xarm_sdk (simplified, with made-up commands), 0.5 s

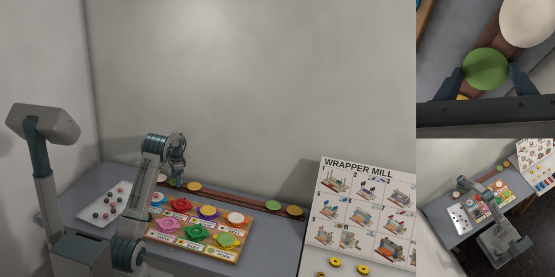R 654 82 34, 0 0 -100, 76 65 0, 70. Base. Camera -743 -559 1071, 84 29 -46, 34 -94 3
arm.set_servo_cartesian([653.7, 82.3, 34.0, -179.8, 0.1, 130.2])
arm.set_gripper_position(543)
base.move(0.0, 0.0, 0.0)

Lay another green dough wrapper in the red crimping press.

arm.set_servo_cartesian([607.8, 53.7, 85.1, -179.8, 0.1, 130.2])
arm.set_gripper_position(535)
